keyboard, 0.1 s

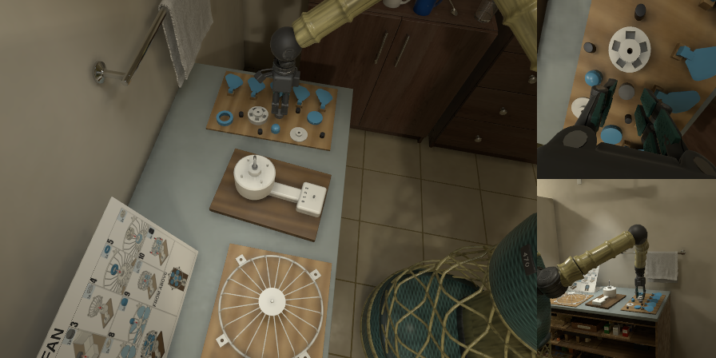R 72 871 790, 0 100 0, 9 0 100, 41. Base. Camera 939, 3 86 50, 100 -4 0

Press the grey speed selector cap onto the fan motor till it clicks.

> f7 s1
